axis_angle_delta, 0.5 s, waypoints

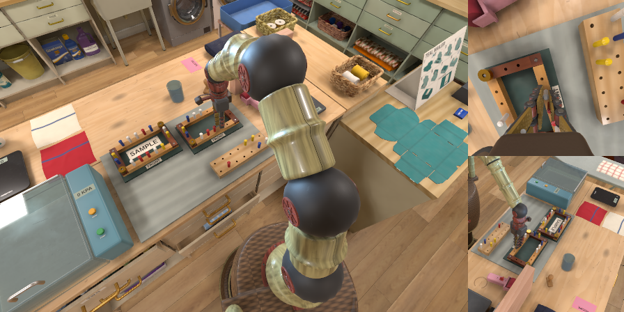R 660 94 73, 1 0 -100, -99 -15 -1, 11. Camera 39 177 842, 50 -11 -86, -22 -97 0

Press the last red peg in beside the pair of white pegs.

position: -0.1 0.0 -0.4; rotation: 0.21 0.98 -0.04 0.2; gripper: 2.6
